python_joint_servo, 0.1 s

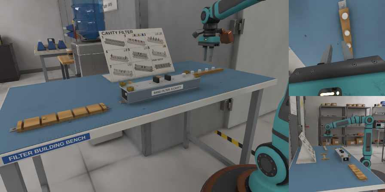R joints -6 -6 110 1 76 76, 586 58 98, -1 1 -100, 94 34 0, 29. Camera -412 554 295, 93 -13 -36, -15 -99 -4
arm.servo_j([-0.105, -0.101, 1.924, 0.010, 1.323, 1.327])
arm.gripper.move(0.029)

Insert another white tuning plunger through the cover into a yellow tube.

arm.servo_j([-0.018, -0.035, 1.873, 0.002, 1.304, 1.243])
